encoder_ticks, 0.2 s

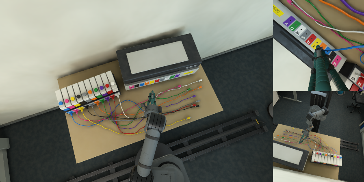R joints -68 102 69 124 18 -91 114, 577 -111 100, 81 -37 -45, -41 18 -89, 15. Torso joints 821. Base. Camera 315 97 1303, 26 -8 -96, -32 -95 -1
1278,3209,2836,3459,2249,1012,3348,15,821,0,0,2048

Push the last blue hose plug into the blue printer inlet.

1314,3208,2846,3494,2147,967,3320,0,821,0,0,2048
